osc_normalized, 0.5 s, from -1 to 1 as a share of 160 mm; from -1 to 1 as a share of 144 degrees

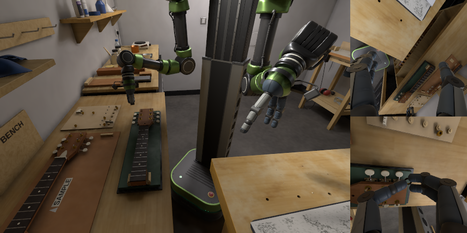R 348 -328 91, -7 -16 -99, -59 -79 17, 2, tips 0 -11 129, 12 8 131, -12 8 130. L 441 323 273, 27 -9 -96, 91 -31 29, 126, tips 0 75 145, 12 -74 147, -12 -74 147. Base. Camera 880 360 557, -67 -49 -56, -58 81 -2

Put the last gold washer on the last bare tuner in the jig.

[-0.050, 0.145, -0.125, -0.002, 0.008, 0.033, 1.00, 0.000, 0.000, 0.000, 0.000, 0.000, 0.000, 0.000, 0.000, 0.000, 0.001, 0.002, -0.001, 0.000, 0.000, 0.000, -1.00, 0.000, 0.000, 0.000, 0.000, 0.000, 0.000, 0.000, 0.000, 0.000, 0.000, 0.000, 0.000]
